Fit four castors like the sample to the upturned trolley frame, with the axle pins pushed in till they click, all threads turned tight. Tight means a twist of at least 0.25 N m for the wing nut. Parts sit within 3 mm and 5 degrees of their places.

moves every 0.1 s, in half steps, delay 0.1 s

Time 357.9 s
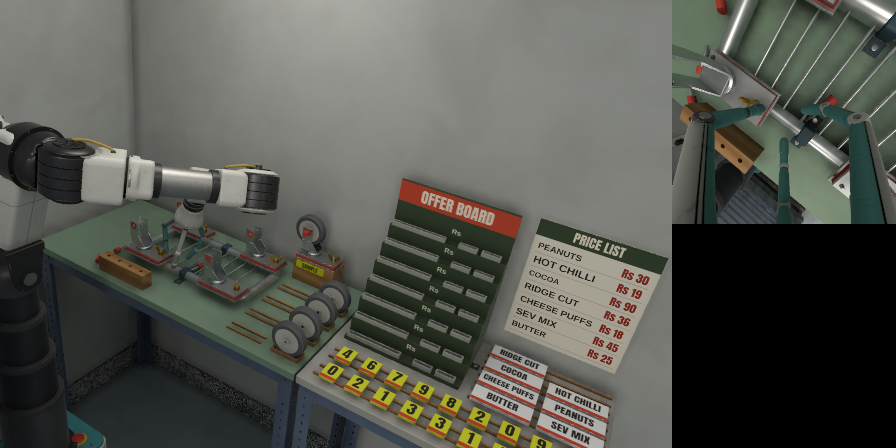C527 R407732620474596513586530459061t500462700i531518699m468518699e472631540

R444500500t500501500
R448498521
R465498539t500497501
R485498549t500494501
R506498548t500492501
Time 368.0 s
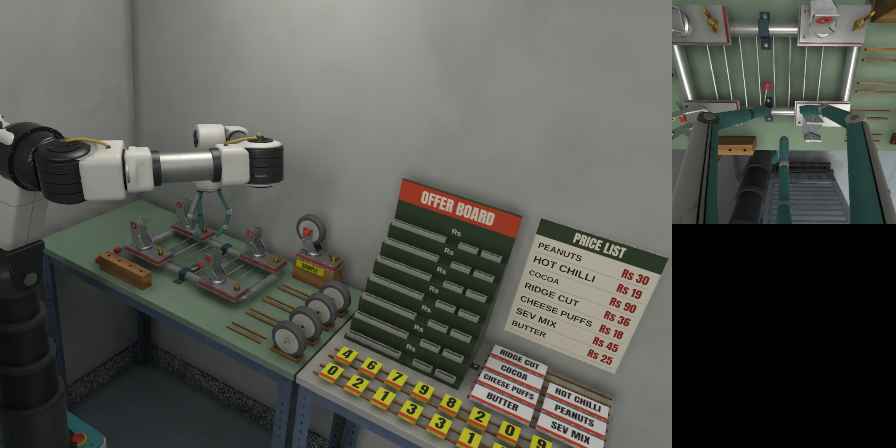C527 R434704615500600500549500413055t500466700i530517700m471517699e473613540

R668506461498552499500e523512409
R668506461501552498500e517510422
R669508459501552498500e513510429
R669506459501552498500e509508446
R669506459500552497500
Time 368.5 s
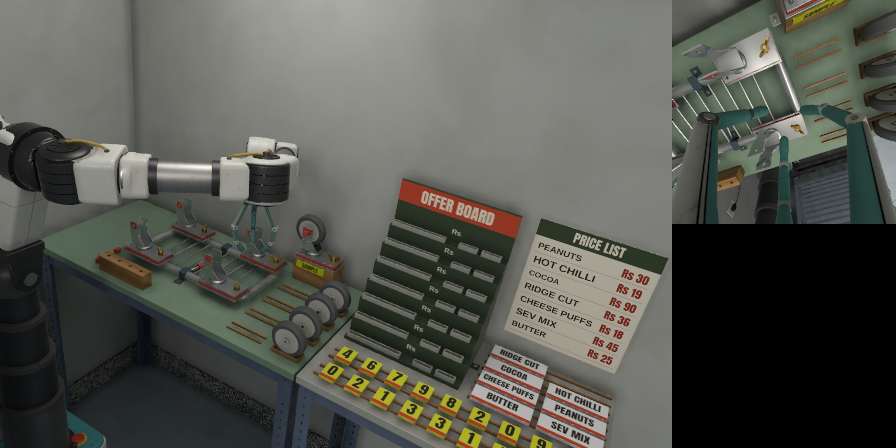C527 R470706607499600500513500401055t500466700i530517700m471517699e478615521

R666506459500550497500
R666506459500550497500
R668504461501552498500
R665506461501552498500
R651510463500548497500
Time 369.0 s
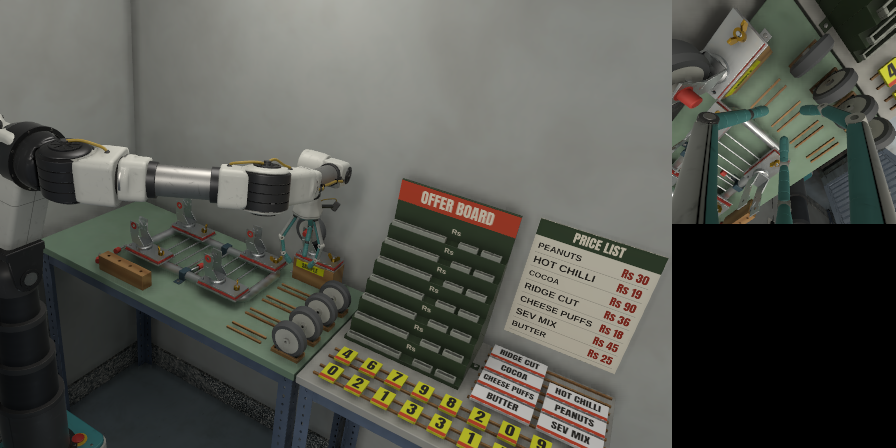C527 R507708598499600500475500403055t500466700i530517700m471517699e478617515

R629516468500540497500
R591528477500528497500
R554538486500518497500
R523532493
hold
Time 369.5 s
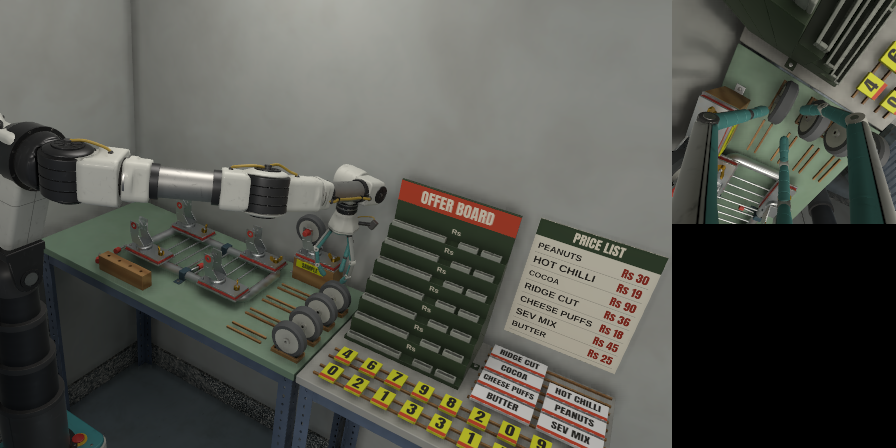C527 R529714593499600500452499412055t500466700i530517700m471517699e478622521

hold
hold
hold
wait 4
R495502496
R495510496
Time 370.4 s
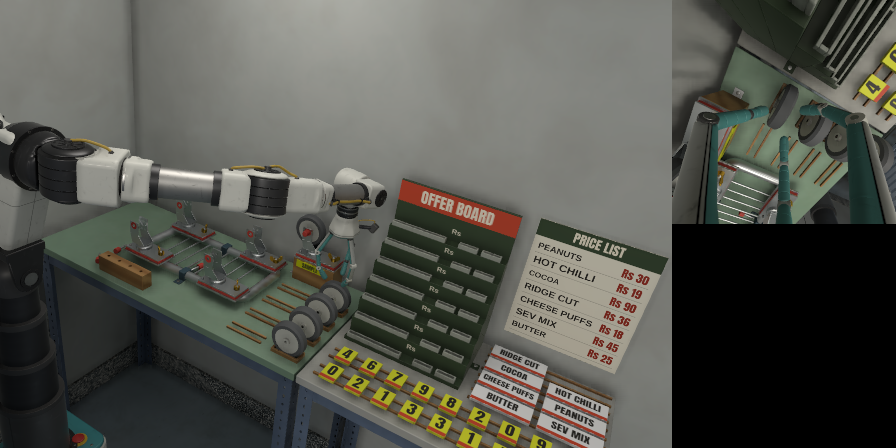C527 R530715593500600500452500412055t500466700i530517700m471517699e477623522

R495520496
R495526496
R495534496
R497536498
R497532498
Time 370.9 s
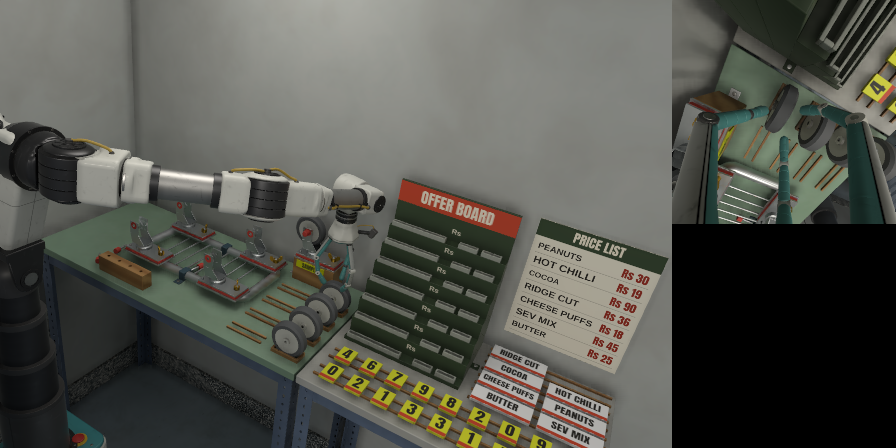C527 R530720592500600500452500412055t500466700i530517700m471517699e477625522

R496524499
hold
hold
hold
Rt500503500i497498500m502499500
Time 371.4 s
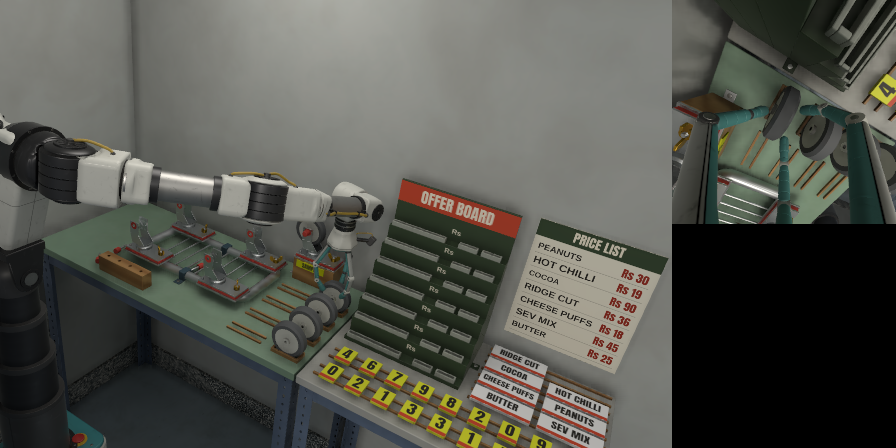C527 R530725592500600500452500412055t500466700i530517700m471517699e477628523

Rt500509500i492496500m507496500
Rt500513500i489494500m510494500
Rt500512500i489494500m510494500
Rt500500499i495497500m504497500
Ri501500499m505496499
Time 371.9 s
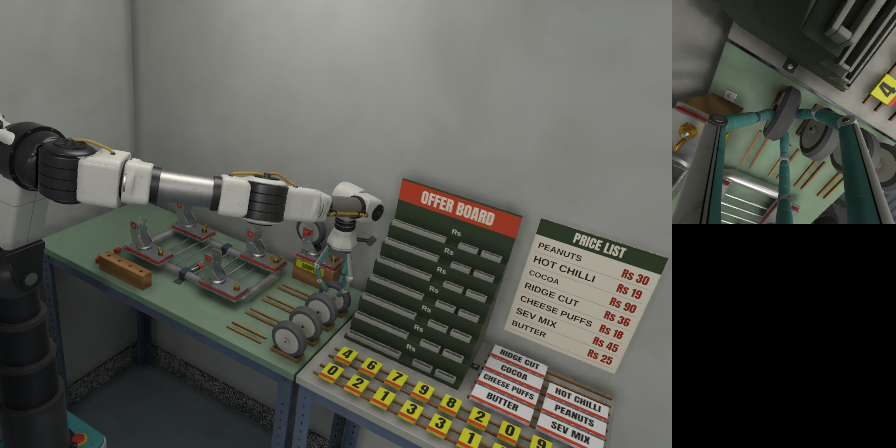C527 R530725592500600500452500412033t500477701i519512700m480513700e477628523

Rt500507498i496496498
Rt500514497i489493496m510494496
Rt500518496i483489494m515490494
Rt500518495i484488494m516487493
Ri490488495m510487495
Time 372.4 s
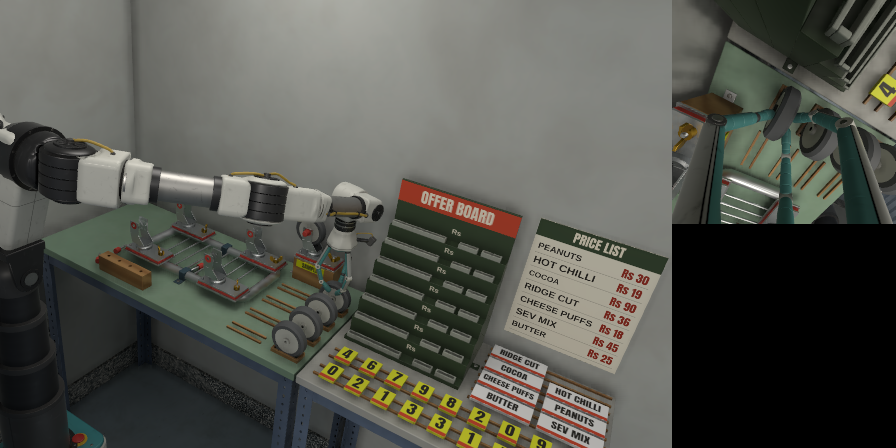C527 R530725592500600500452500412023t500477699i511511698m489511698e477628523

Ri494488497m506487497
Ri495487497
hold
Ri495487497m505486496
hold
Ri496486497m504486497
R494480501
R493452502
R471426518i498487497m503486497e504464498
R438410543
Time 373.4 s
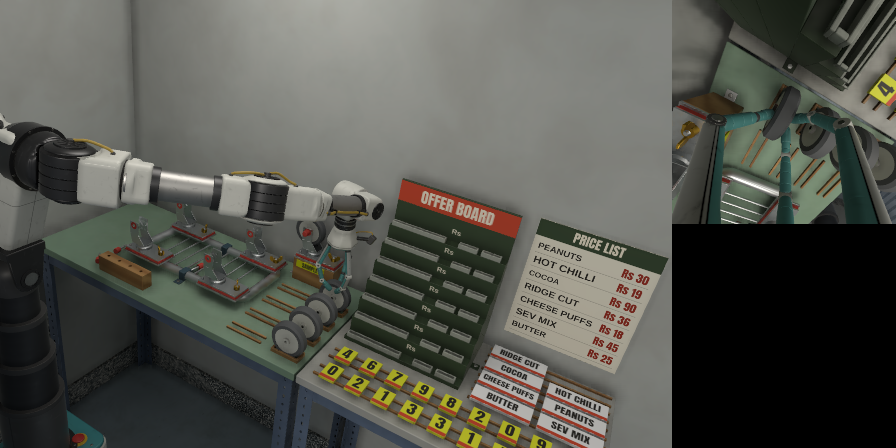C527 R530723593500600500452500412022t500477700i510510698m489510698e477626523

R403412566
R385420583t500519494i499486497m502486497
R376430588
R373434591
R372436590
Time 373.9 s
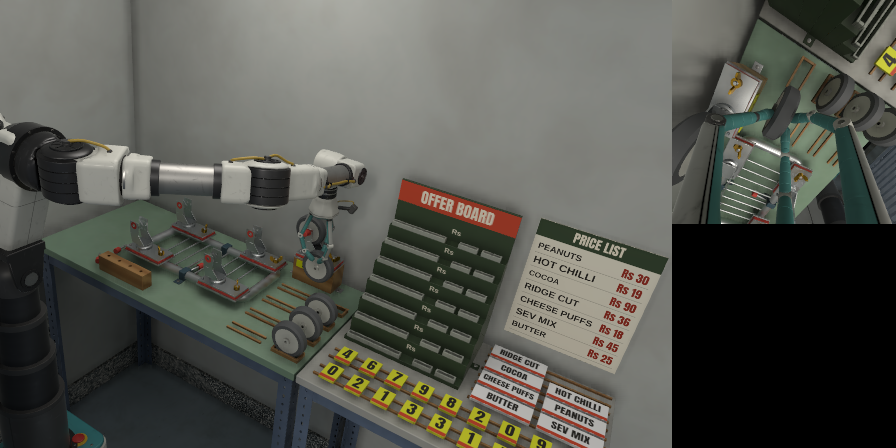C527 R512706606501600500452500412022t500476700i510509698m488509698e477617524

R372436590502500501500
R373436591
R373436591e475470572
R374438590e470470578
R376440588t500521494i500487498e464470581
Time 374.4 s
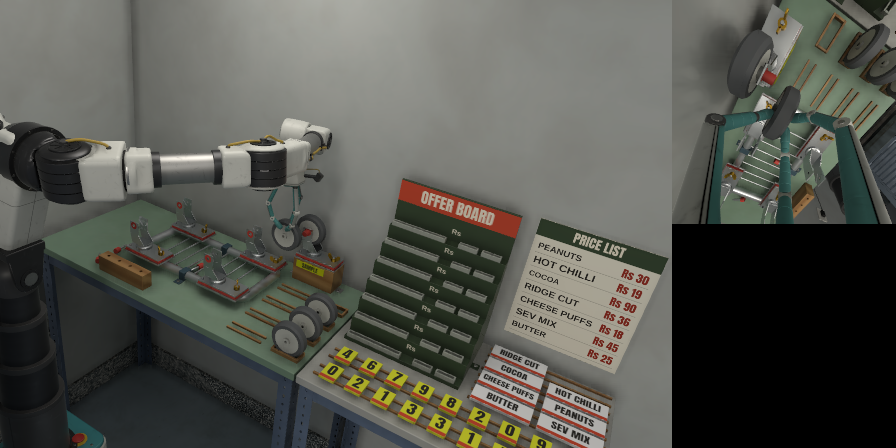C527 R486694626500600500452500412022t500476700i510509698m488509698e474612537

R385454580e463482580
R402472571e463488573
R429504549e474506553
R459532526
R484542508
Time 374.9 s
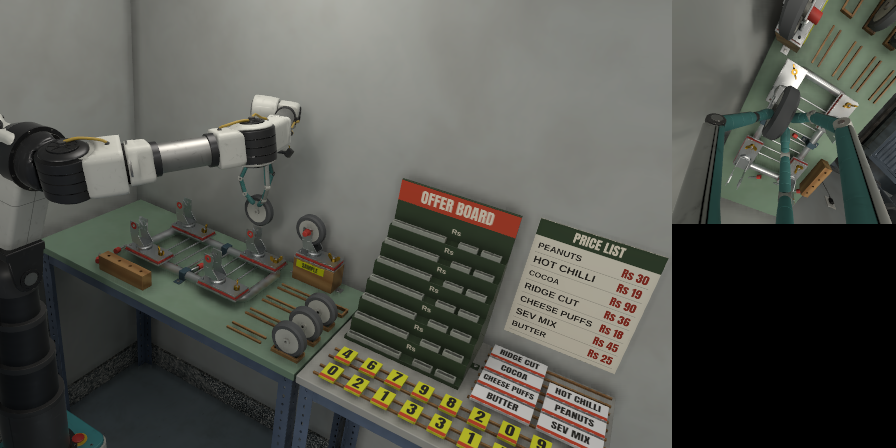C527 R463686642500600500452500412022t500476700i511509698m488509698e466607553

R496530499
hold
hold
R496496499
hold
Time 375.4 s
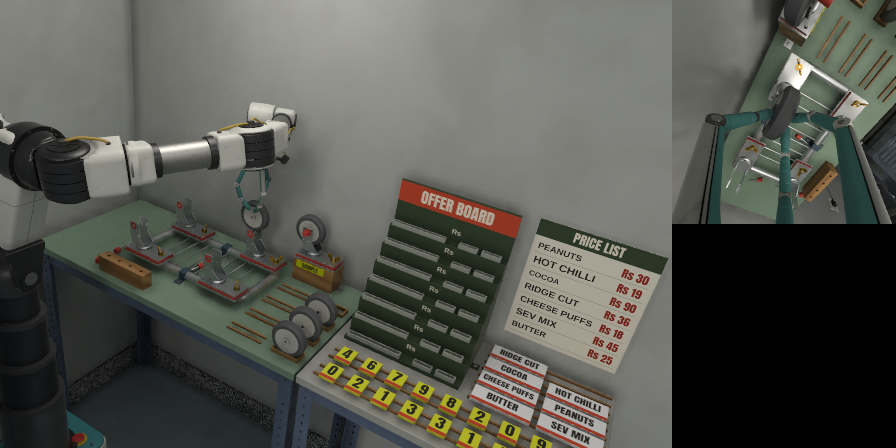C527 R462692644500600500452500412022t500476700i511509698m488509698e466610554

hold
R497500498501500498500
R498506499
R498516499
R498522499
R496518499
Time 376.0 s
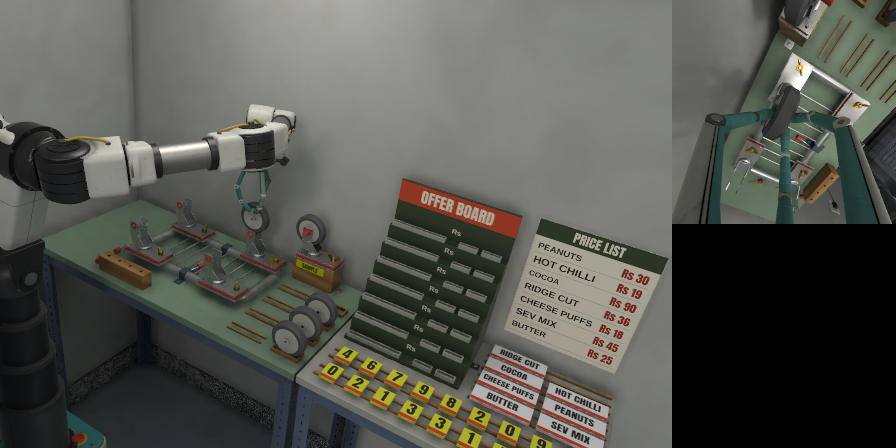C527 R462694644500600501452501412022t500476700i511509698m488509698e466610554

hold
hold
hold
R497508498
R497520500
R496530499
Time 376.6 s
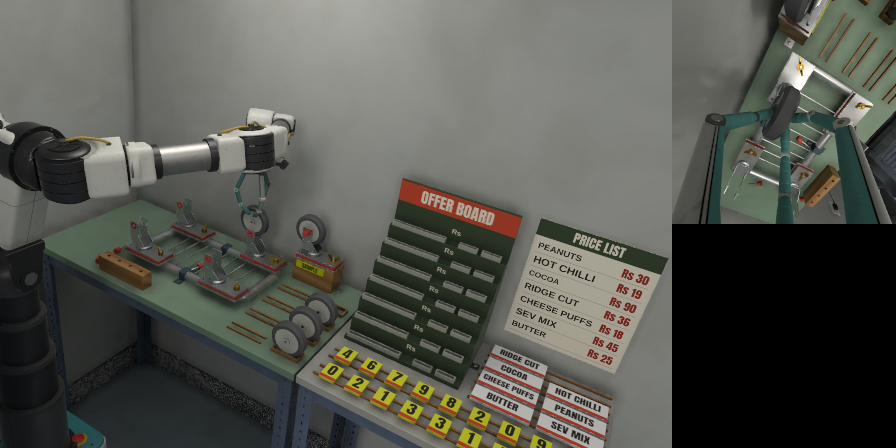C527 R462697644500600501452501412022t500476700i511509698m488509698e466612554

R496532499
R497522498
hold
hold
hold
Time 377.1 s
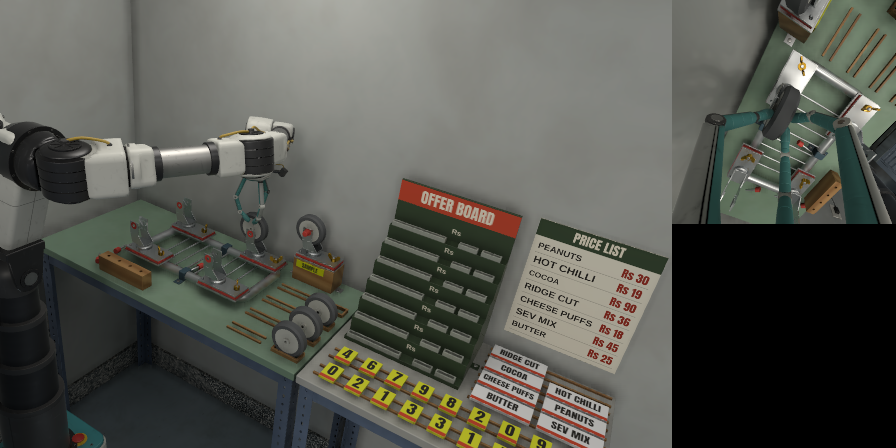C527 R461703644500600501452501412022t500476700i511509698m488509698e466615555

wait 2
R497504500
R497512500
R497518500
R496518499
R497512498
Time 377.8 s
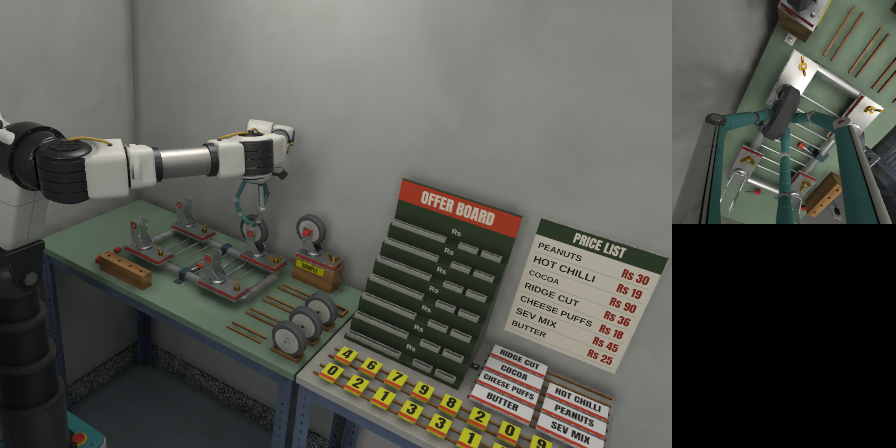C527 R462705644500600501452501412022t500476700i511509698m488509698e466616555

R496504499500500500500
hold
Rt500519495i489491495m510492495
hold
hold
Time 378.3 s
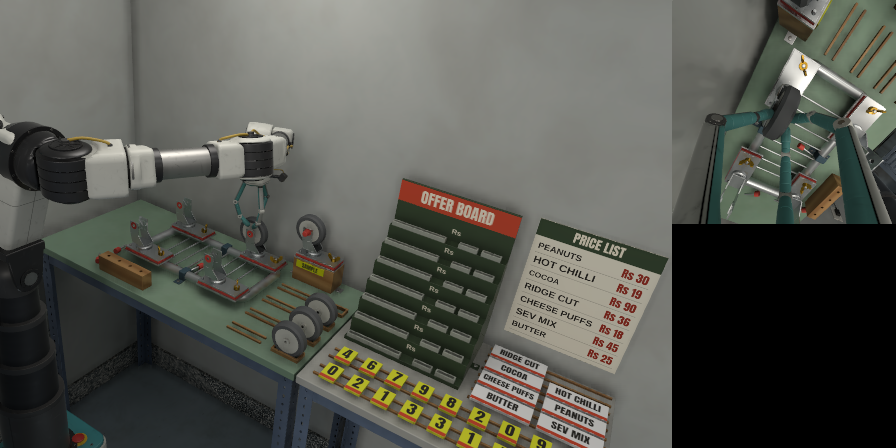C527 R461707644500600501452501412022t500477700i509510698m490510697e466617556

Rt500517495m507490496
R497498498t500508498i497494498m503495499
Rt500499500i501500500m499500500
Rt500499500i502500500
Rt500499500i502501500m498501500
Rt500499500i502501500m498501500
Rt500497500i503501500m496501500
Rt500492499i513504501m488504501
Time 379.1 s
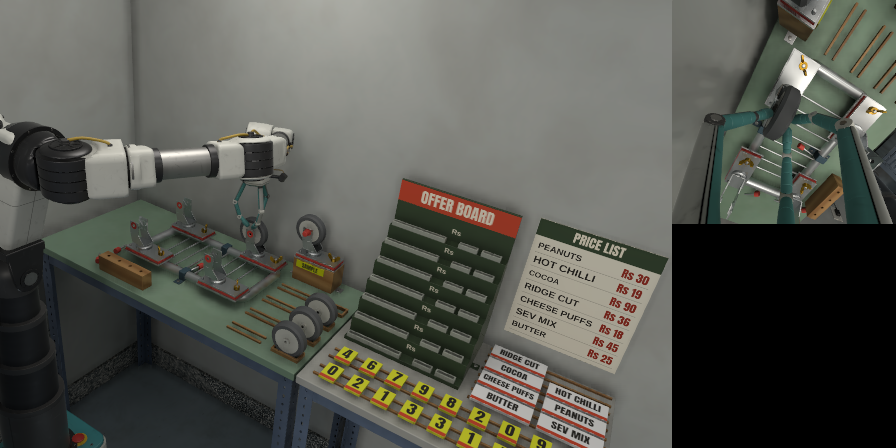C527 R461707644500600501452501412026t500474700i510512698m489512697e466617556

Rt500491500i516505502m485504502
Rt500496500m488503502
Ri506501501
Ri503500500
Rm499500500
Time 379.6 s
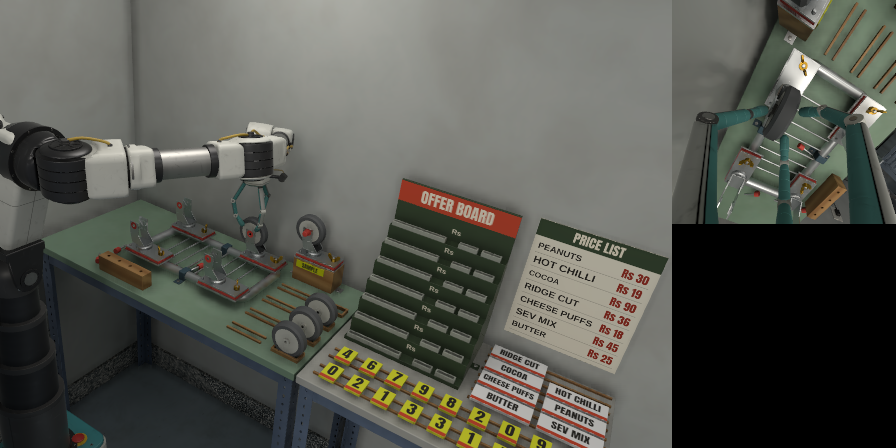C527 R461707644500600501452501412053t500466700i527517700m472517699e466617556

Ri501500500m499500500
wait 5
R498498499
hold
hold
hold
R497464498
R503436492m499500500
R527422465
R557440427
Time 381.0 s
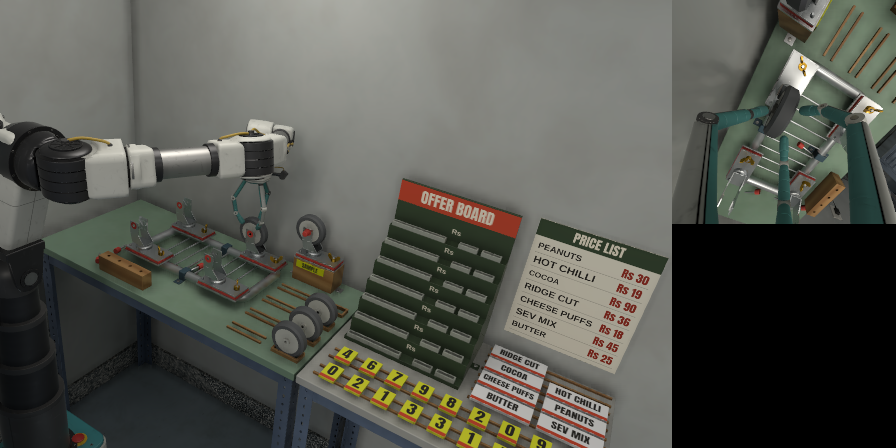C527 R462703644500600501452501412054t500466700i529517699m471516700e466615555

R584476396
R599508379
R603530375e542512388
R603538375e534512392
R603538375
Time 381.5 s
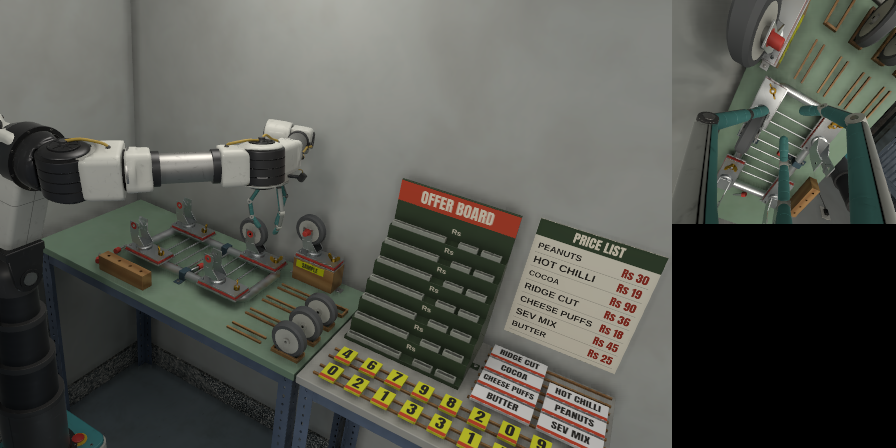C527 R479699624500600501452501412054t500466700i529517699m471516700e475613534

R600538375
R601538373
R601538373497500500500
R603538375
R600538378
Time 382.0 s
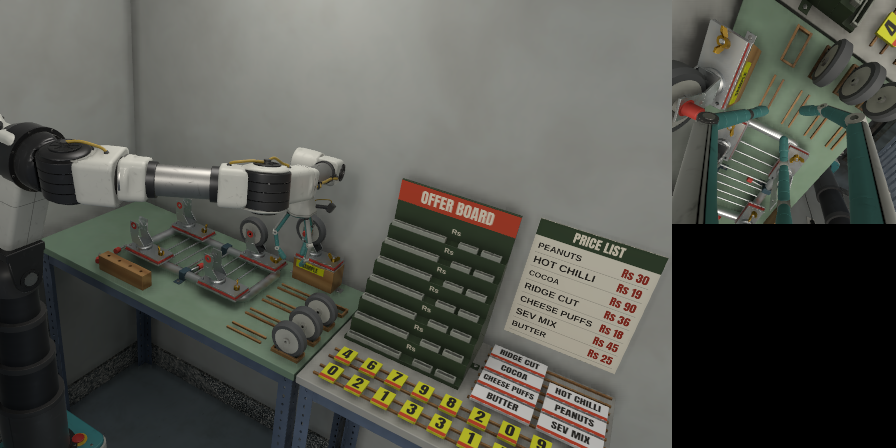C527 R501708597500600501452501412054t500466700i529517699m471516700e479616512

R589534389
R574528405
R547514440
hold
hold
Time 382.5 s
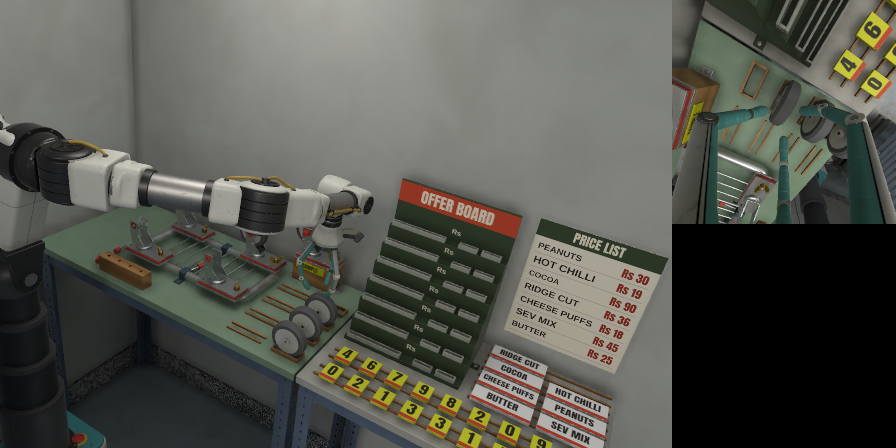C527 R520715575499600500452500412054t500466700i529517699m471516700e478620498

hold
hold
hold
R497506500
R497514500
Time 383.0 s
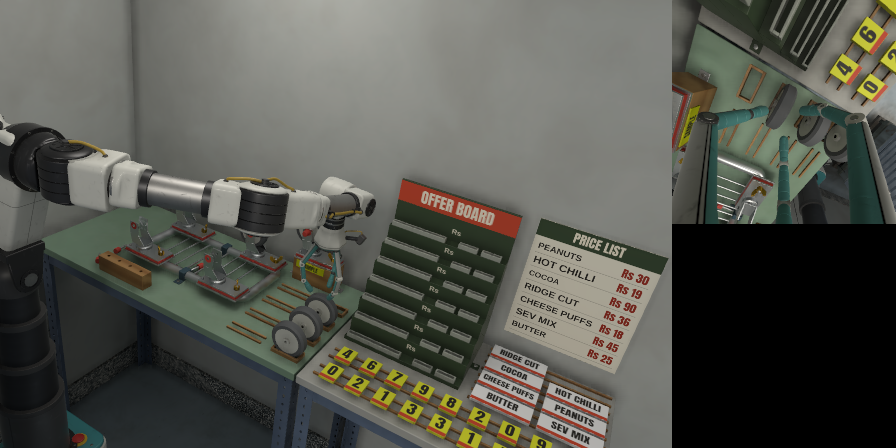C527 R520715574500600500452500412054t500466700i529517699m471516700e478620498

R496522499
R496526499
R496532499e500506513
R497536500
R497532500
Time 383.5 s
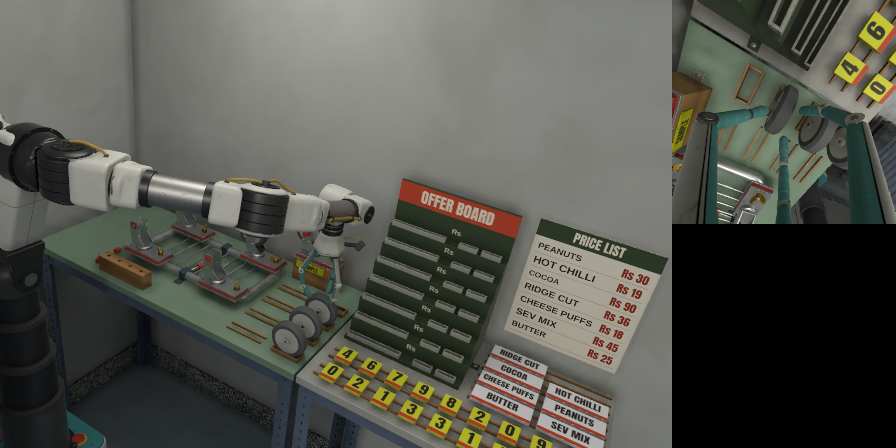C527 R520721574500600500452500412054t500466700i529517699m471516700e478621499

R497524500
R497512498
hold
hold
Rt500503500i498498500m503499500
Rt500509500i493496500m507496500
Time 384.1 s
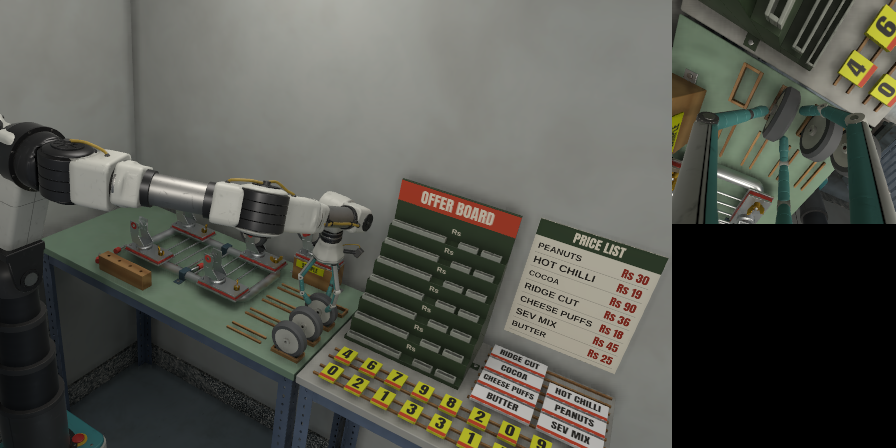C527 R520725574500600500452500412054t500466700i529517699m471516700e479622501

Rt500512500i490494500m510494500
Rt500512500i490494500m510494500
Rt500503499i496498499m504498499
Rt500508497i493495497m508494497
Rt500513495i487490494m513490494
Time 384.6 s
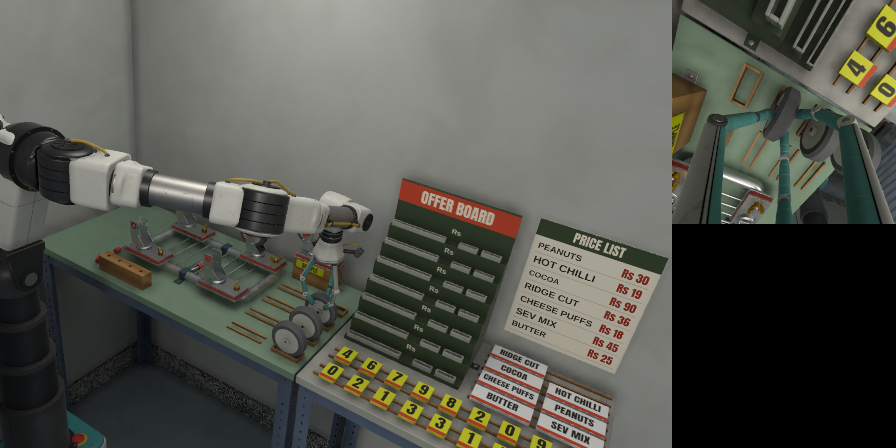C527 R520725575500600500452500412033t500476700i519512700m481512700e479622501

Rt500514496
Rt500516495i490489496m510489496
Ri493489497m507489497
R496496499t500515496i494488497m506488497
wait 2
R493464502i495488497m505487497
R485434509
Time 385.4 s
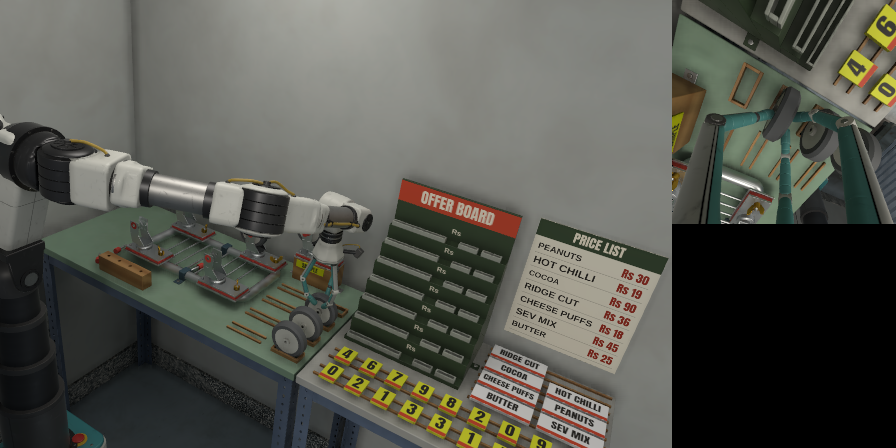C527 R520725574500600500452500412025t500477699i513510697m487510698e479622501

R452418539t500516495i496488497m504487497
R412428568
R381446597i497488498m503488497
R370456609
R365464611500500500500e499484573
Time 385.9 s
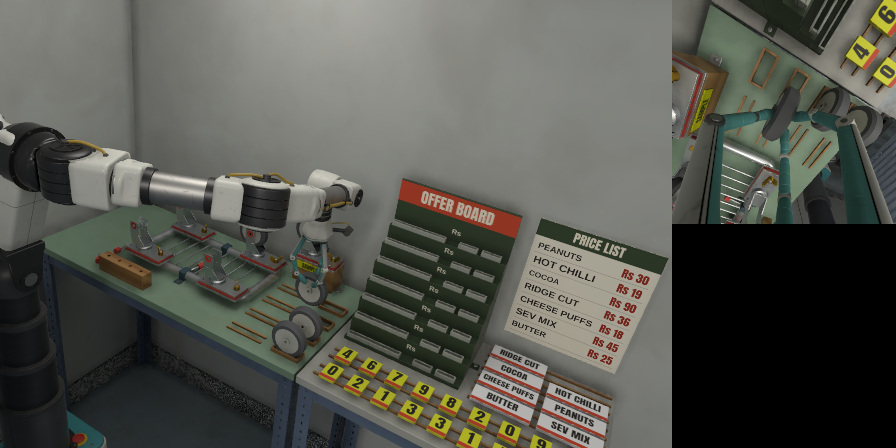C527 R509713584500600500452500412025t500476699i514509698m486509698e479618502

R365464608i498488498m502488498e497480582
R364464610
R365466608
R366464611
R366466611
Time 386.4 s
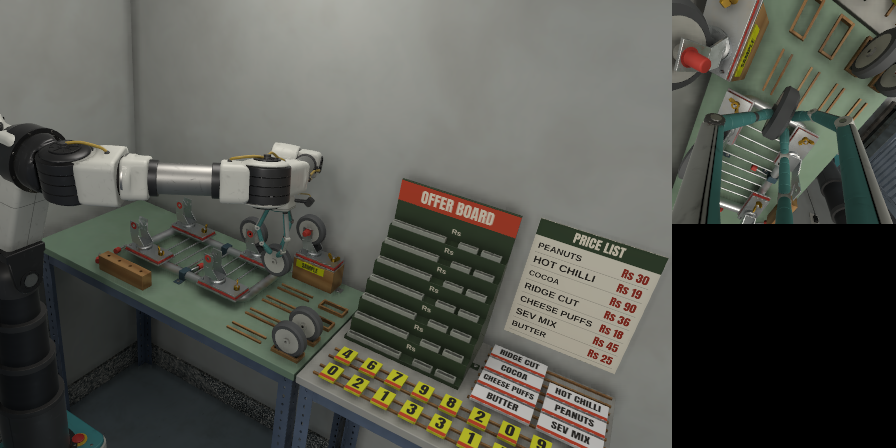C527 R481706608500600500452500412025t500475699i514509698m486509698e478615521

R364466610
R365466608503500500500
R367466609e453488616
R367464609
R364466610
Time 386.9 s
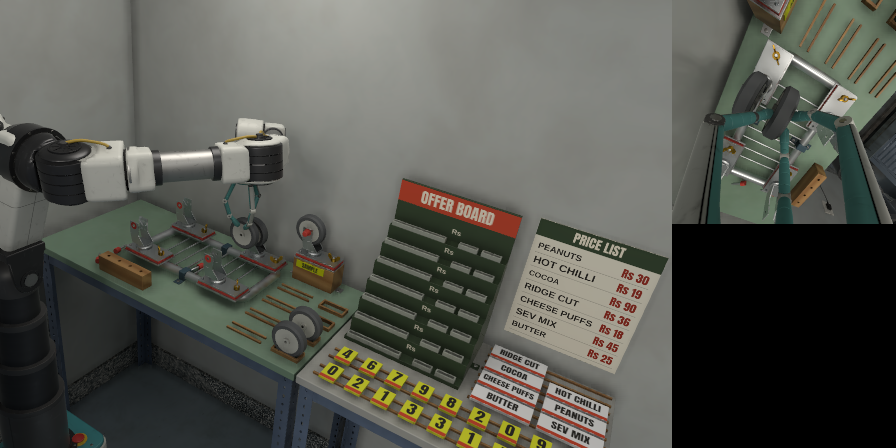C527 R453700632500600500452501412025t500475699i514509698m486509698e471612545

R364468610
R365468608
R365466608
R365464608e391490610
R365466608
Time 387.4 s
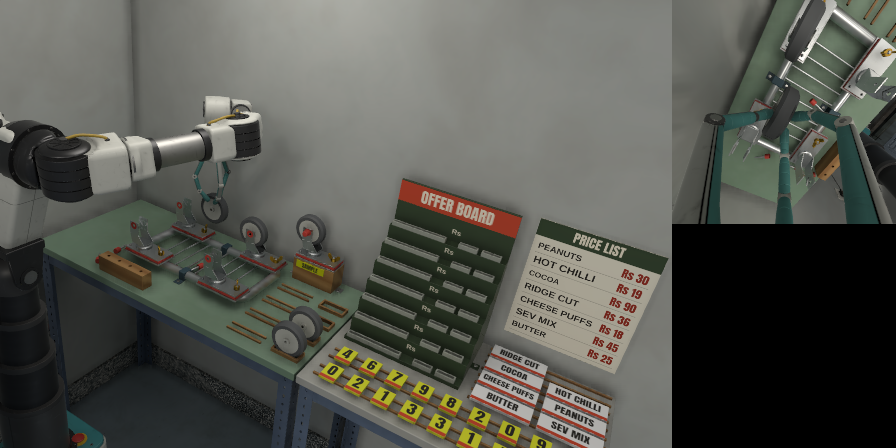C527 R425693655500600500452500412025t500475699i514509698m486509698e454610571

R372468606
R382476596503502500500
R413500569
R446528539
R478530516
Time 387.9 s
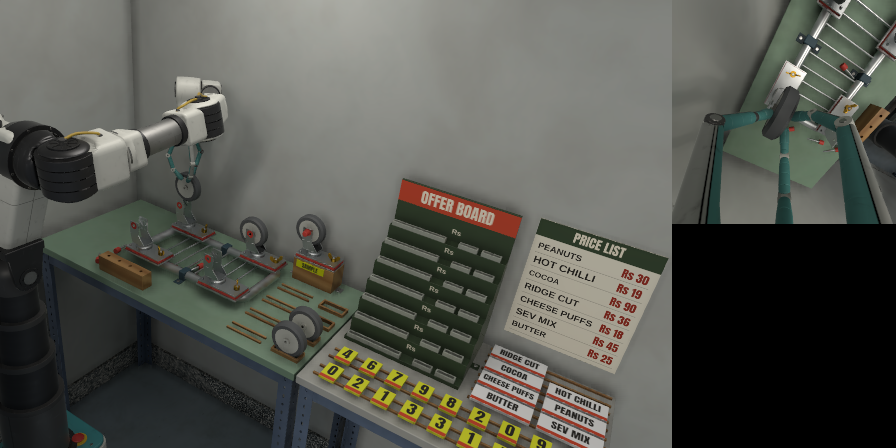C527 R399689677500600500451500413025t500475699i514509698m486509698e428610592

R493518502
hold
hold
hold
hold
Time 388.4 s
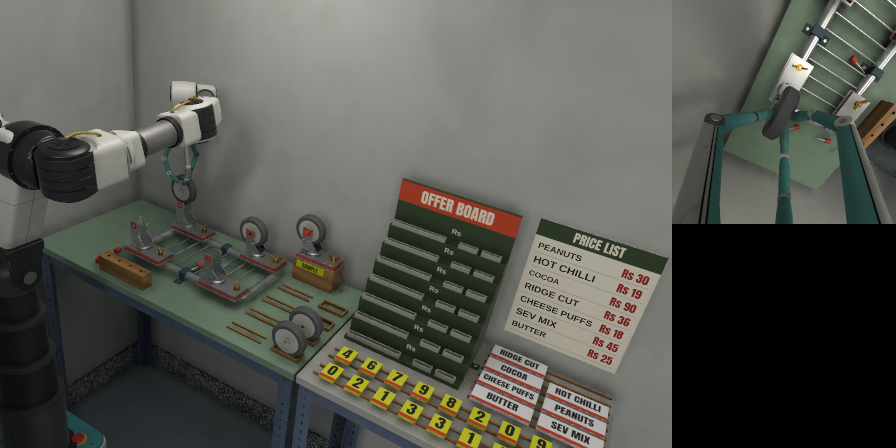C527 R397693679500600501451501413025t500475699i514509698m486509698e425613593

R497502498501500498500t500518494
R495506496502500497500
R495516496
R497520498
R497518498501502498500
Rt500516496i489492495m511492495
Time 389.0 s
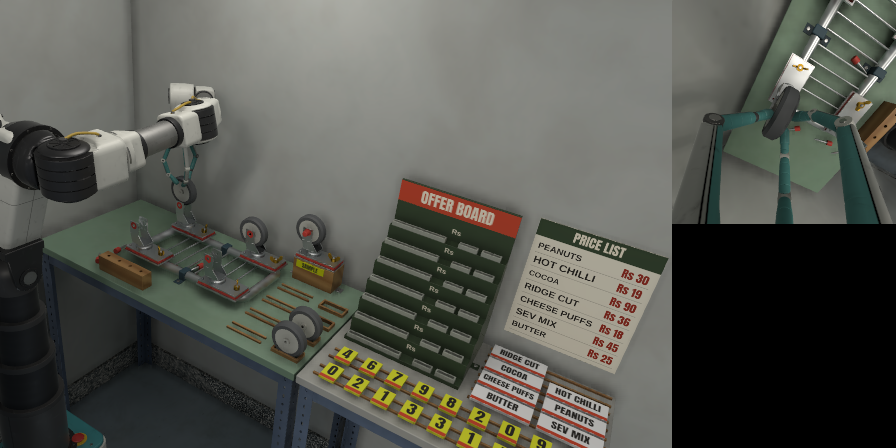C527 R397695679501600502451503413025t500476699i514509698m487509698e425613593

hold
hold
Ri494489497m505488497
hold
R498500499
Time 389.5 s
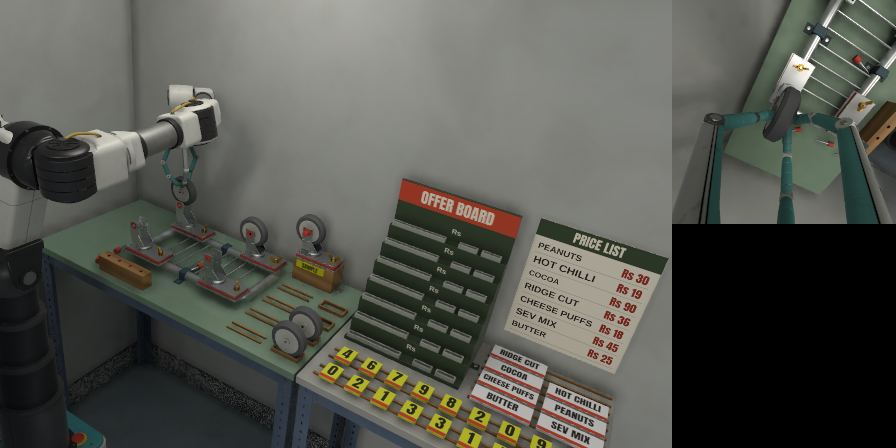C527 R397696679502600503450504413022t500477698i510511697m491511696e425613593

R498488499i496488498m504487498
R498482499
hold
R497488498
Rt500517496i497489497m503488497
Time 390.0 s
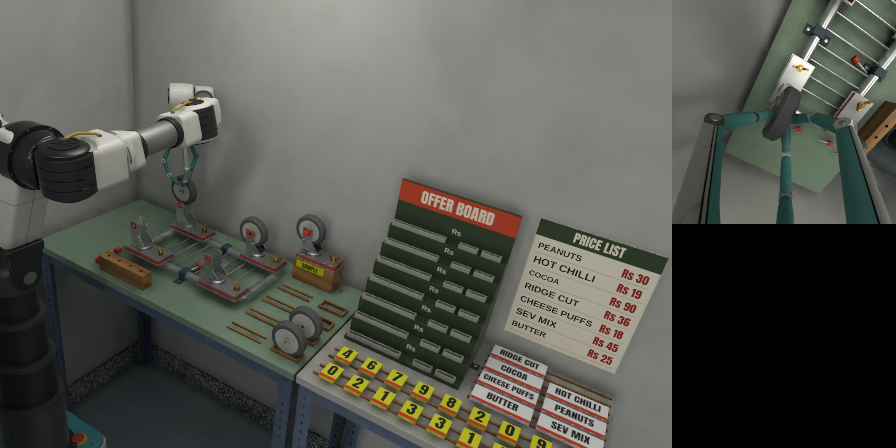C527 R397694679502600503450503413021t500476699i510510697m490510697e425613593

hold
hold
R496500499499498502500i493492496m508492496
R496504499
R496512499
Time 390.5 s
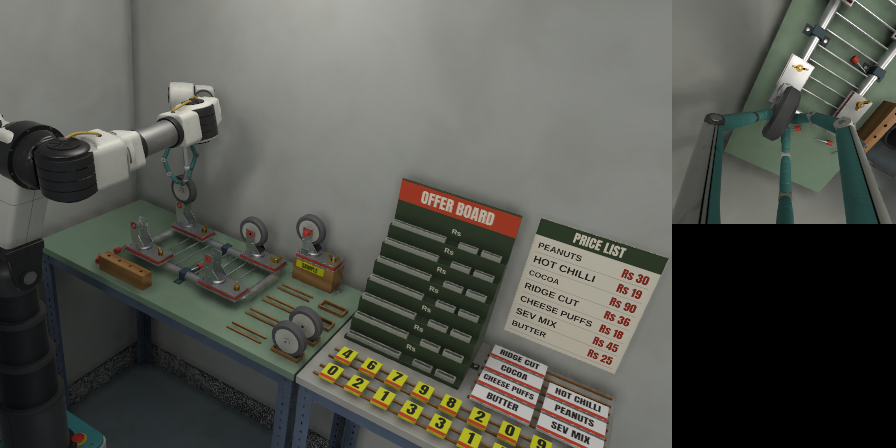C527 R397694679502600502450503413021t500476699i509509697m490509697e425612593

R496516499
R497514498
Rt500516496m505490498
hold
hold
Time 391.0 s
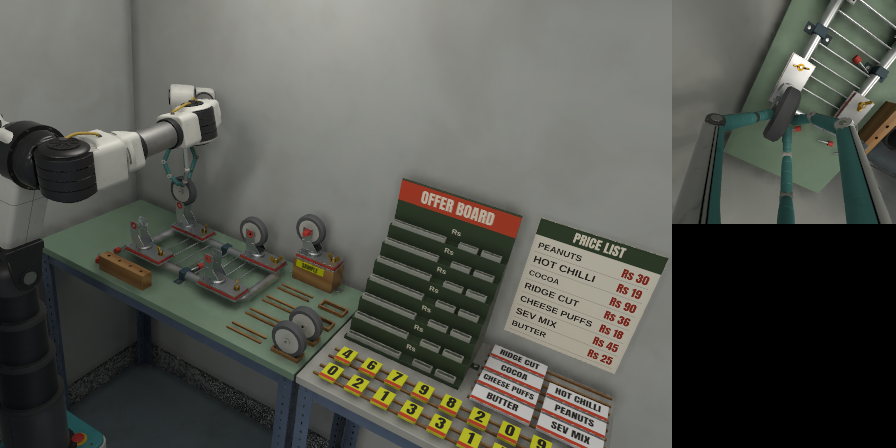C527 R397695679501600503451503413020t500477699i508510696m493510696e425614593

R497496498
R495484496i496491498m503490498
R495484496
R496486499
hold
Rt500516495i496490497m504489496
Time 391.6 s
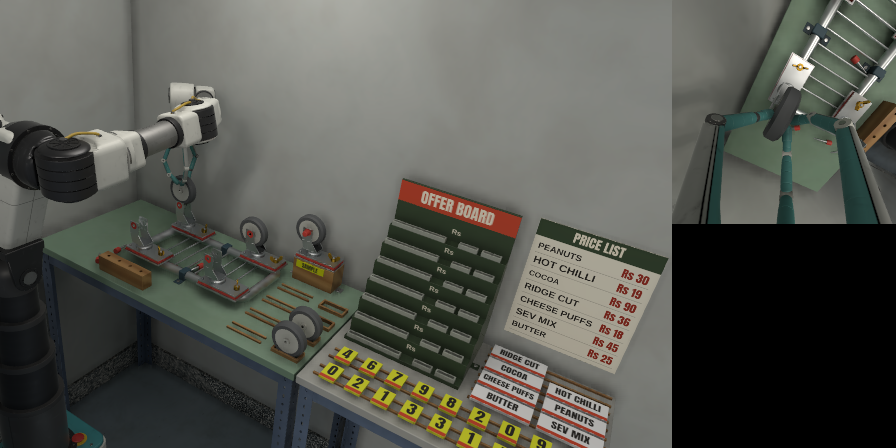C527 R397694679501600502451502413020t500477699i508510696m492510697e425613593

hold
R497496498
R497498498501500498500m503488497
R497500498506502495500
R497508498509502495500
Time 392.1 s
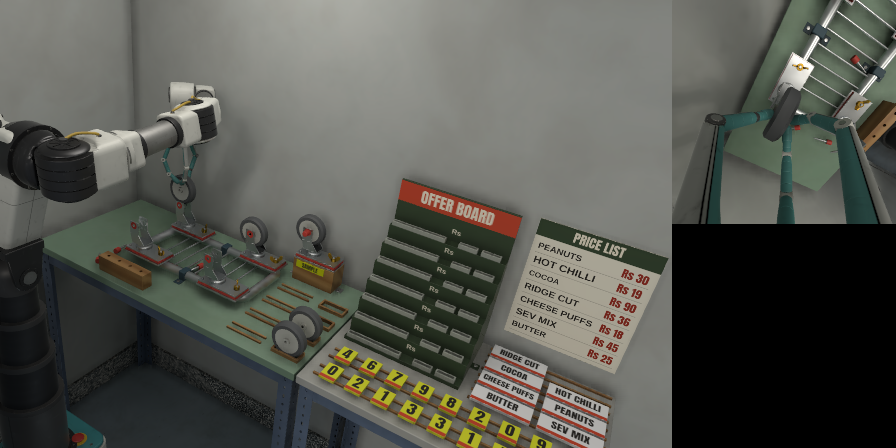C527 R397694679501600502451502413020t500476699i508510696m492510696e425613593

R497516498
R497518498504500498500
hold
hold
Ri497489497m502488497
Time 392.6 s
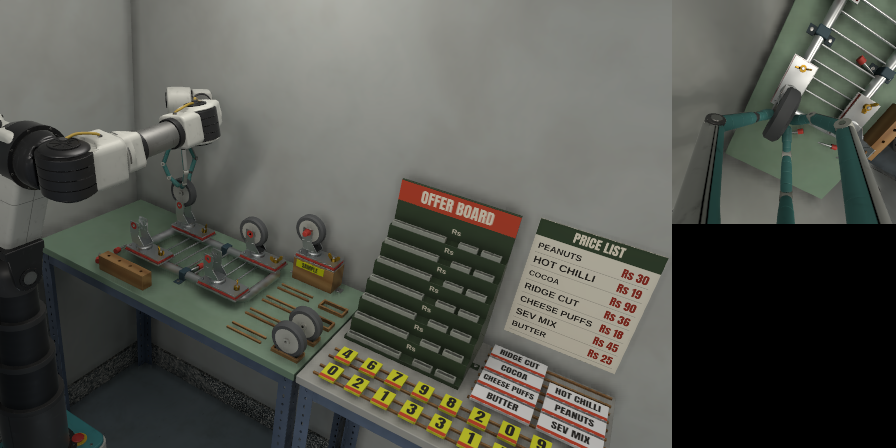C527 R397697679504600506450507413020t500476699i508510696m492510696e427613592

hold
hold
R497510498i495492497m506492497
R497522498
R497530498
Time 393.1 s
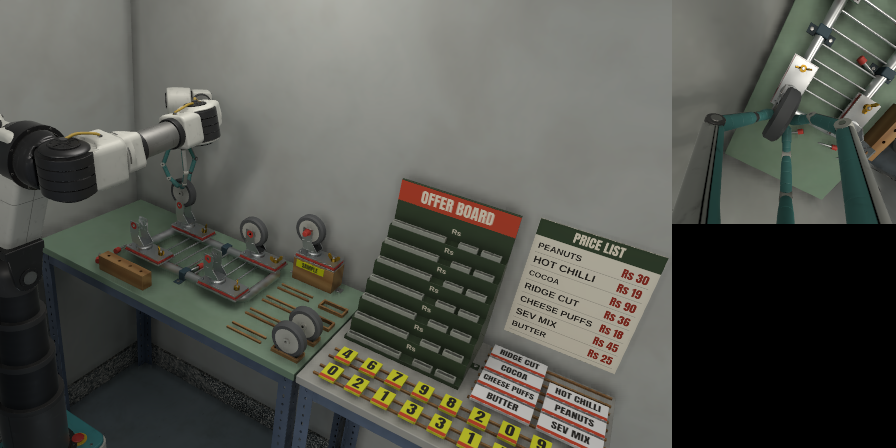C527 R397697679504600506451507413020t500476699i508510696m492510696e427613592

R497530498501498498500
R497520498
hold
hold
hold
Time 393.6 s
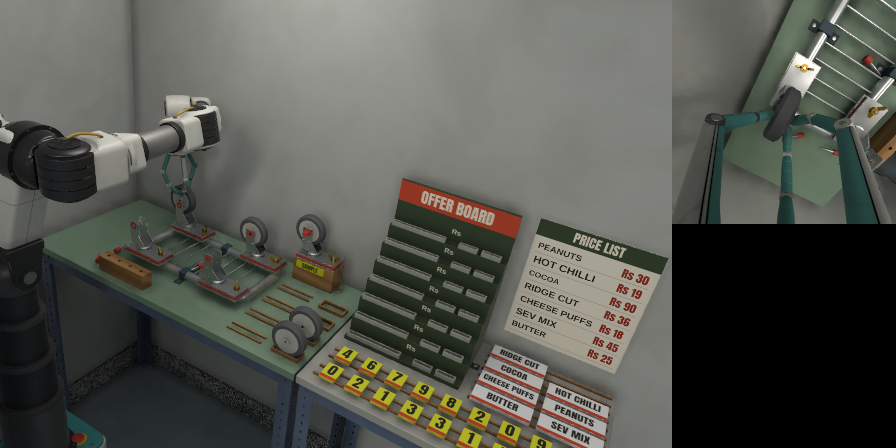C527 R397703679504600507451508413020t500477699i508510696m492511696e427616592

hold
hold
hold
hold
hold
